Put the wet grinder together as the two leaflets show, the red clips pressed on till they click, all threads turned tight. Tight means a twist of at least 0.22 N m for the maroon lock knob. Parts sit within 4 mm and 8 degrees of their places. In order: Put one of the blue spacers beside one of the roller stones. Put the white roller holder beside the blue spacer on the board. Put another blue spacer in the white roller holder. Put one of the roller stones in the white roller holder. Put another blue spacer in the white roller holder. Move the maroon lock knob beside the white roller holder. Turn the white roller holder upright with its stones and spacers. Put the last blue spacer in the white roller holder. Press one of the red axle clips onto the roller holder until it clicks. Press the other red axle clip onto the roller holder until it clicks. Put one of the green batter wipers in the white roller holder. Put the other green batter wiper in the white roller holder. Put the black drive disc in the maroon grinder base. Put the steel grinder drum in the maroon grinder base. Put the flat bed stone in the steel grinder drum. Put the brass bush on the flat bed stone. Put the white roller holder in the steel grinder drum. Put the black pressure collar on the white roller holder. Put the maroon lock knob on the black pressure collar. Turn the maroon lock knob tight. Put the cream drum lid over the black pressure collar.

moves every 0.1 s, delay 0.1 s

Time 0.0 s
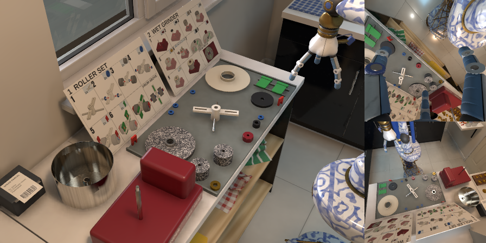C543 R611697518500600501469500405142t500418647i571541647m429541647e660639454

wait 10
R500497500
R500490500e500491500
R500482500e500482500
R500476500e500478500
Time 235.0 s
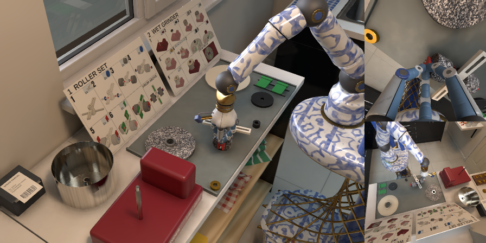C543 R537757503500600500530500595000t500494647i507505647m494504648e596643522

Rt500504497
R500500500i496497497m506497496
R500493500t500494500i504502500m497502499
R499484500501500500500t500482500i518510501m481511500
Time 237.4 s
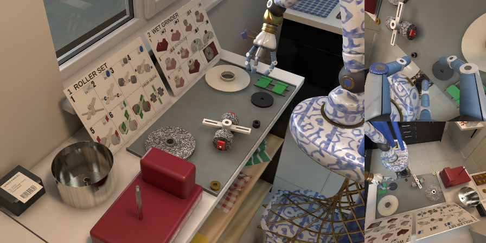C543 R577733578474586456539551577067t500458647i536521647m464521647e631629554

R526501550491503504500
R527502549491503504500
R526506548492503504500
R524512545492503504500
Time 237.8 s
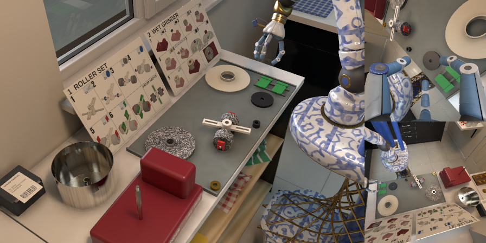C543 R589733602466576445539564566067t500458647i536521647m464521647e631640575

R518528533494502503500
R511543519497502501500
R504548507499501500500
R501545501
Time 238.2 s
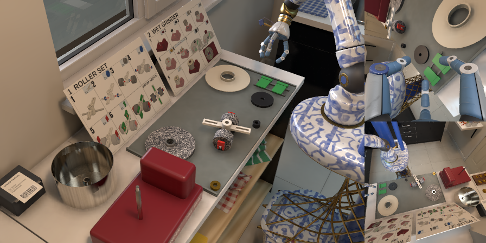C543 R596747614462571441538571559067t500458647i536521647m464521647e631654590

R500533500
R499520499
R499511499
R500505500
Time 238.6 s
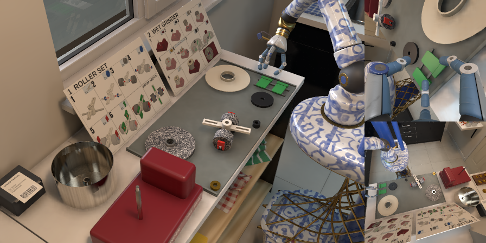C543 R596759614462571440538571559067t500458647i536521647m464521647e630659594

R500502500
hold
hold
hold
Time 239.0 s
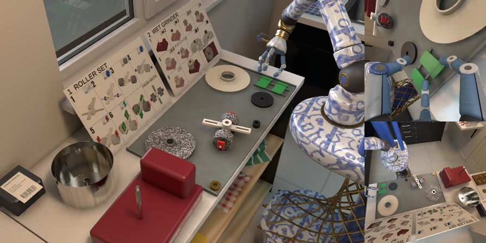C543 R596760614462571441538570560067t500458647i536521647m464521647e630660594

hold
R502507499
R502514497
R501517498
R501515499
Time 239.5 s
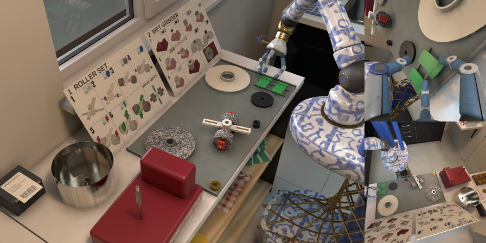C543 R596763613462571441538571560067t500458647i536521647m464521647e630661595

R501511500
R500505500
R500502500
hold
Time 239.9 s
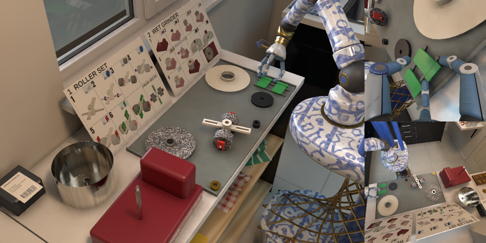C543 R596768613462571441538571560067t500458647i536521647m464521647e629664597

hold
hold
hold
Ri492495500m508495500
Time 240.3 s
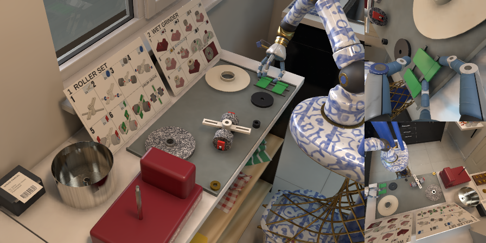C543 R596768613462571441538570560067t500458647i536521647m464521647e629664597

hold
hold
Ri492497499m509497499
Ri488496498m513496498
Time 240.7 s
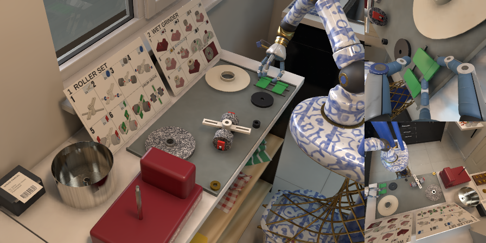C543 R596768613462571441538570560061t500458647i532517647m467517647e629664597

Ri484496497m516496497
Ri482497496m519496495
Ri480497494m521497494
Ri479499494m521499494
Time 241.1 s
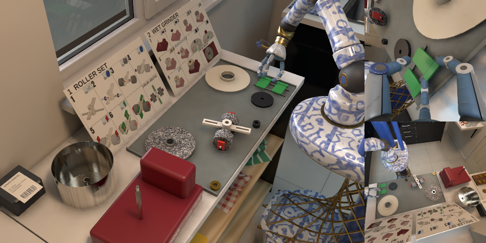C543 R596768613462571441538570560059t500458647i532516648m469516648e629664597

hold
hold
R500492499
R499483499
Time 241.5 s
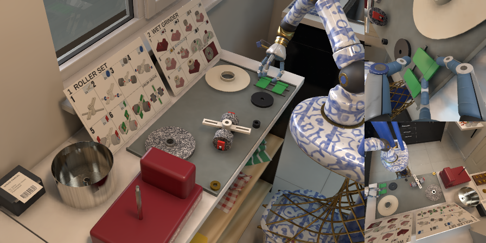C543 R596768613462571441538571560059t500458647i531517648m469517648e629663596

R496474495501500499500
R492469490504500498500
R484465480508499496500
R477464471511497495500
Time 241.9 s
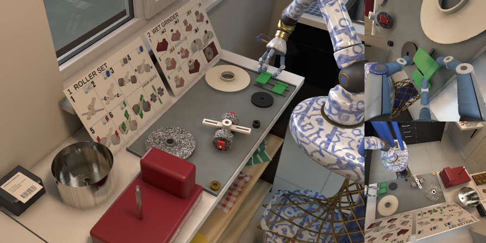C543 R595758611463573443540568561059t500458647i531517648m469517648e629656591

R473463467512497494500
R473464466513498493500
R472466464514497493500
R470470462515497493500
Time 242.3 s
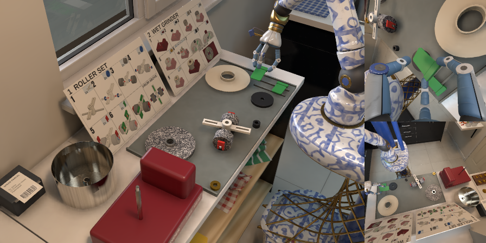C543 R584743598471585456543552574059t500458647i531517648m469517648e626638569

R469474460515497492500
R468477459515497492500
R466482457516497492500
R465486456516497492500
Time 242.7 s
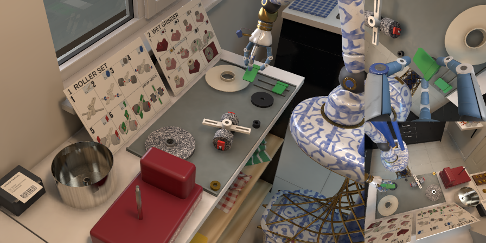C543 R570731579485597479544526586059t500458647i531517648m469517648e629627544

R465490455516497492500
R465493455517497491500
R465496454517497491500
R465498454517497492500
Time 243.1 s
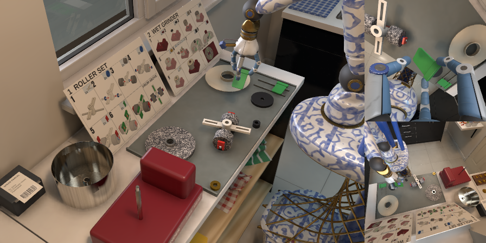C543 R557728563496600500542501591059t500458647i531517648m469517648e626627537

R465502454518497492500
R465505455518497492500e457520480
R465508455517497492500
R467510457517497492500
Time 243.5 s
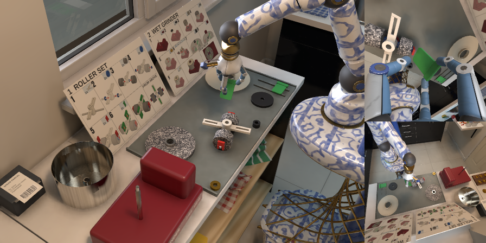C543 R541728542509595530535469588059t500458647i531517648m469517648e605636526

R471512460516497493500
R475513466513498494500
R484514479508499496500
R493515491504499498500
